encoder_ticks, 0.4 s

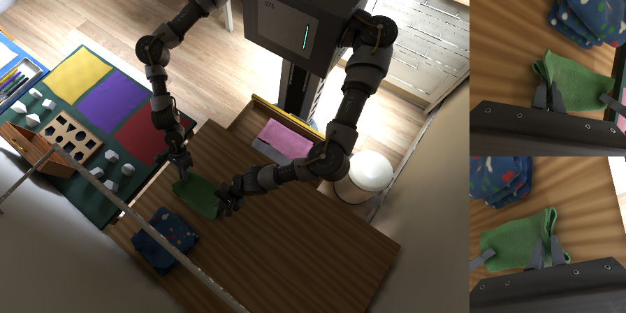R joints 73 21 -105 71 -32 -14 -41, 674 -104 832, 44 33 -83, 0 -93 -37, 13. L joints 76 18 -111 70 -29 -13 -36, 676 89 834, 44 -33 -83, 0 -93 37, 7. Torso joints 798. Base. Camera 775 355 1949, -25 -28 -93, -61 79 -8
2880,2284,856,2858,1687,1883,1581,13,2915,2248,782,2849,1717,1899,1642,7,798,0,0,2048

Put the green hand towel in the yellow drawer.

2887,2318,848,3022,1670,1781,1650,8,2922,2337,786,3034,1711,1813,1670,5,798,0,0,2048
